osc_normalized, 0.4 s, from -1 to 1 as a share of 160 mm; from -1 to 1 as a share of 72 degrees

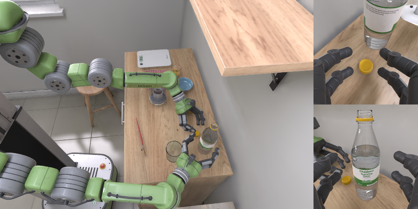R 757 -10 140, 58 81 -13, 81 -58 0, 88, tips 18 -52 147, 18 52 147, -18 52 147, -18 -52 147. L 750 125 58, 54 -58 -61, -73 -68 0, 42, tips 18 29 146, 18 -29 147, -18 -29 146, -18 29 147. Camera 591 -349 852, -3 60 -80, 100 5 0

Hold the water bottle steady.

[0.102, 0.142, -0.057, 0.000, 0.000, 0.000, -0.40, 0.000, 0.000, 0.000, 0.000, 0.000, 0.000, 0.000, 0.000, 0.000, 0.000, 0.000, 0.000, 0.057, -0.066, -0.131, 0.000, 0.000, 0.000, 0.33, 0.000, 0.000, 0.000, 0.000, 0.000, 0.000, 0.000, 0.000, 0.000, 0.000, 0.000, 0.000]
